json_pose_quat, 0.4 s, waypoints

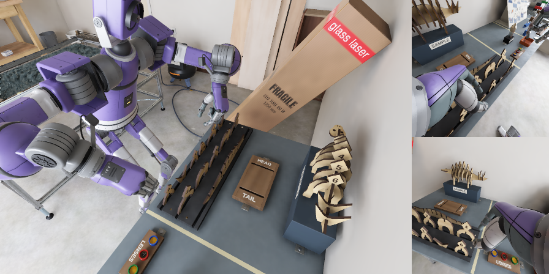R 458 -306 178, -2 42 -91, 100 6 0, 14, tips 15 26 124, 15 67 126, 6 44 75, -10 40 66. L 431 8 150, -49 -33 -81, -85 41 35, 14, tips 15 -26 125, 15 -67 126, 6 -43 74, -10 -40 66. Base. Camera 759 -493 640, -39 60 -70, 85 52 -2
{"right": {"position": [0.458, -0.306, 0.178], "rotation": [0.157, -0.671, -0.709, -0.149], "gripper": 0.014, "thumb": [0.015, 0.026, 0.124], "index": [0.015, 0.067, 0.126], "middle": [0.006, 0.044, 0.075], "ring": [-0.010, 0.040, 0.066]}, "left": {"position": [0.431, 0.008, 0.150], "rotation": [0.309, 0.545, -0.779, -0.006], "gripper": 0.014, "thumb": [0.015, -0.026, 0.125], "index": [0.015, -0.067, 0.126], "middle": [0.006, -0.043, 0.074], "ring": [-0.010, -0.040, 0.066]}, "base": [0.000, 0.000, 0.000]}

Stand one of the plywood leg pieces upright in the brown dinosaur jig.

{"right": {"position": [0.458, -0.306, 0.177], "middle": [0.005, 0.044, 0.074]}, "left": {"position": [0.437, -0.011, 0.134], "rotation": [0.185, 0.600, -0.773, -0.093], "index": [0.014, -0.067, 0.126], "middle": [0.006, -0.043, 0.075], "ring": [-0.010, -0.040, 0.067]}}
